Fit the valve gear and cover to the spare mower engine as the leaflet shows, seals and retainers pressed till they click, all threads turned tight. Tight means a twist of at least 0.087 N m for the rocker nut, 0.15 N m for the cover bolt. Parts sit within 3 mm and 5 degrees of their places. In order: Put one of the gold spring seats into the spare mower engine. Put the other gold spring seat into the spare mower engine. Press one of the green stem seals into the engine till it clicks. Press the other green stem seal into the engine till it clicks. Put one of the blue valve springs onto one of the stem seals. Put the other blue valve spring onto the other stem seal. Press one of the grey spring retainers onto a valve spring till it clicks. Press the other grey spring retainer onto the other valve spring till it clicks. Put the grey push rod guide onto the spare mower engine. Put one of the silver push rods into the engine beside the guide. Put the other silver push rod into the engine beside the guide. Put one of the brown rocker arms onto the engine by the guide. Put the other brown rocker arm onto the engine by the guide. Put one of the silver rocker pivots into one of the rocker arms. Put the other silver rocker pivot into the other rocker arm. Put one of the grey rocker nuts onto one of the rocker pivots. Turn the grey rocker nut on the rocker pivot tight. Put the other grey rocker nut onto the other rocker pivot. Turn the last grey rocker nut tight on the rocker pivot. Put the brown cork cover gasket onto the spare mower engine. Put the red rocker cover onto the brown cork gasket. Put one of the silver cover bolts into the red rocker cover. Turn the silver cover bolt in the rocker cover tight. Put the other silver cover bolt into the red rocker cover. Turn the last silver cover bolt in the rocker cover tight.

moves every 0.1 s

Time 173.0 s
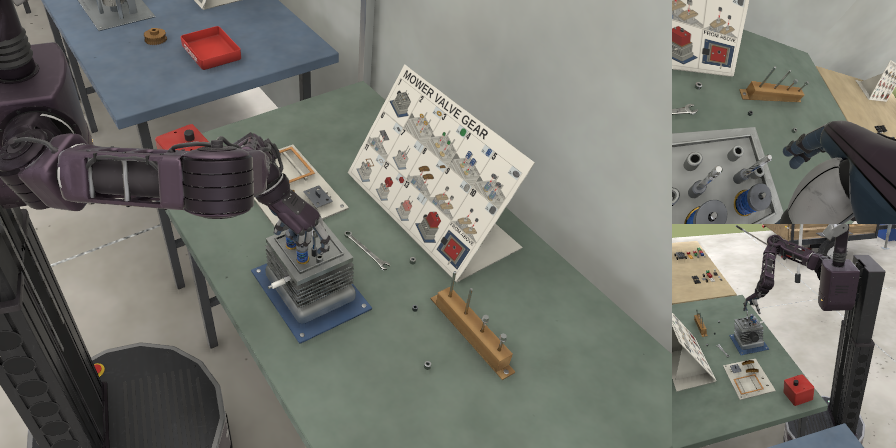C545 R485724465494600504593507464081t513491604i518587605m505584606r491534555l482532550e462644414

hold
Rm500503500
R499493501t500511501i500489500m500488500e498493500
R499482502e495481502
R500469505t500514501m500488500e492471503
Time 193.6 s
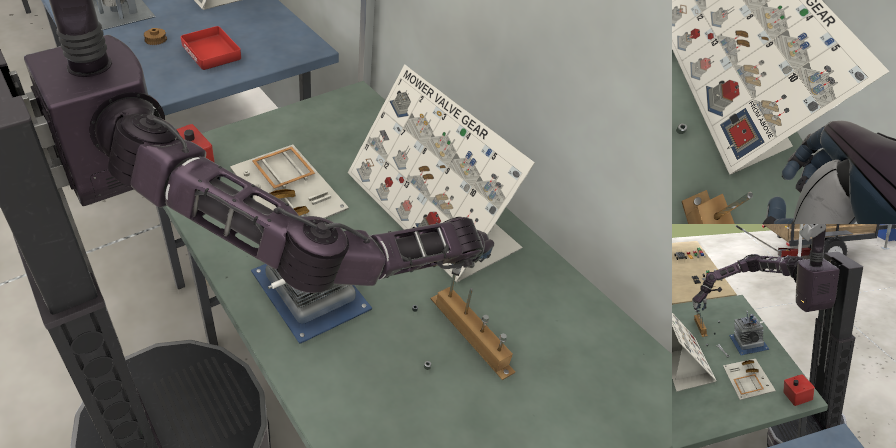C545 R560736462503600507549493587010t514524591i515555592m505536562r492534556l482533550e492675411

R496523505
R498518503
R499513502500500499500
R499509502
R499506501
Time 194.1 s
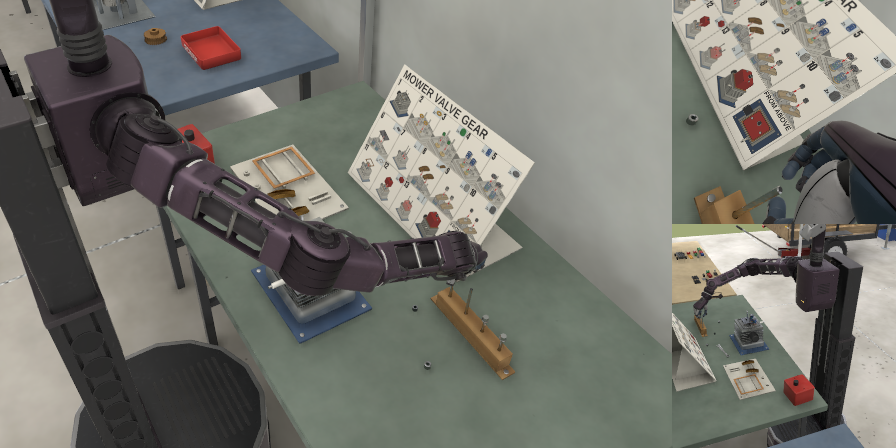C545 R560745463504600507548492587010t514524591i515555592m505536562r492534556l482533550e492679414

R499505501
hold
hold
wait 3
R498500501
R498500501501501500500t500505500i500495500
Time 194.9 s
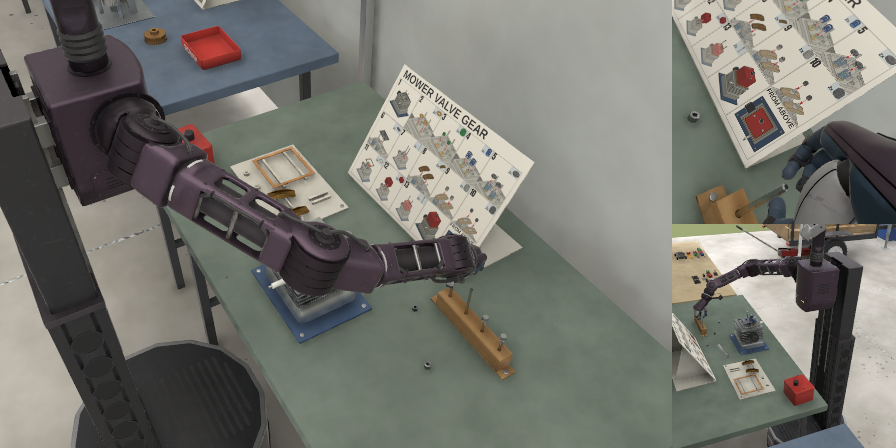C545 R560747463504600507548492587010t514524591i515555592m505536562r492534556l482533550e492680414

hold
Ri500494500
Ri501494500
Ri501494500
Rt500501499i501494499
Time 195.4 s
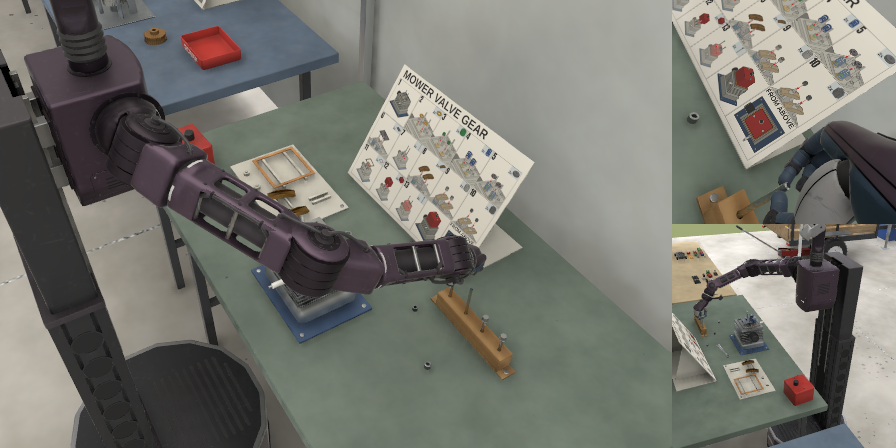C545 R560747464504600508549491587001t515529591i515548592m505536562r492534556l482533550e492680414

Rt500503500i501495499
Rt500500499i500499499
Rt500503498i500497498m500500499r500500498l501500498
Rt501504497m500500497
Rt501505498i501495498r500500497
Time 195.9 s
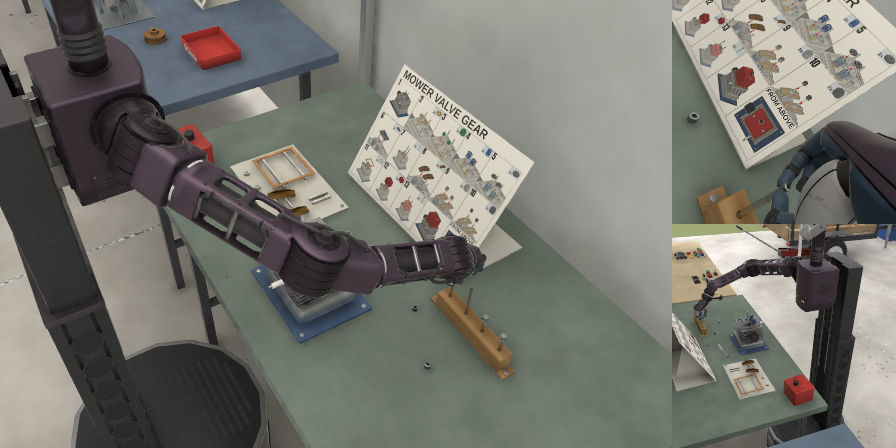C545 R560747464504600508549491587000t514529590i516544592m505536562r492534555l482533549e492680414

R498497500i501496498m500500497l501500498
R498496500m500500497r500500498
R499494500r500500498l500500498
R499493501m500500497r500500498l500500498
R499490501
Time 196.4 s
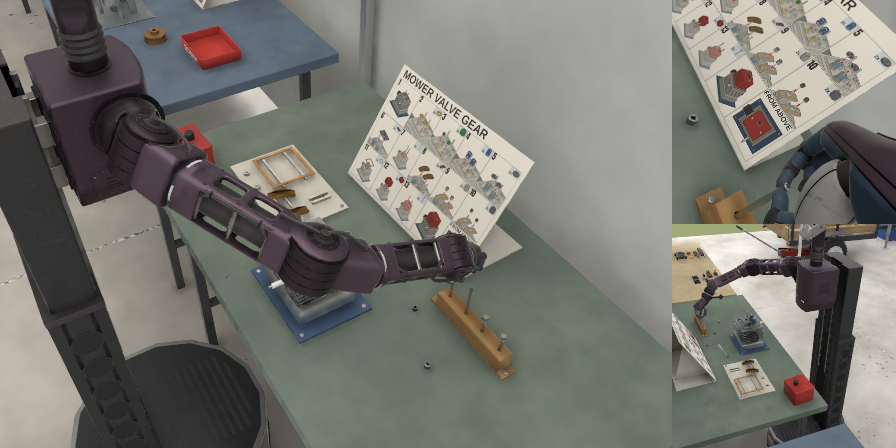C545 R560745463504600508549491587000t515530590i516544592m505537557r492533551l482533546e492679413

R498488501m500500498r500501498l500501498
R498484500e502489496
R499482500
R499486500
Rm500501499r500501499l500501499
